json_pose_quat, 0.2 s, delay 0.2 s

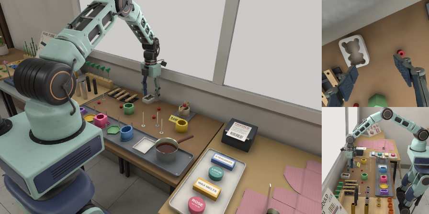R 628 112 68, 0 -1 -100, -14 -99 1, 80. Base. Camera -229 -519 634, 72 47 -52, 56 -83 3
{"arm": {"position": [0.628, 0.112, 0.068], "rotation": [0.005, 0.997, -0.072, 0.002], "gripper": 0.080}, "base": [0.000, 0.000, 0.000]}

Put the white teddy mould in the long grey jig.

{"arm": {"position": [0.648, 0.133, 0.075], "rotation": [0.007, 0.997, -0.058, 0.054]}}
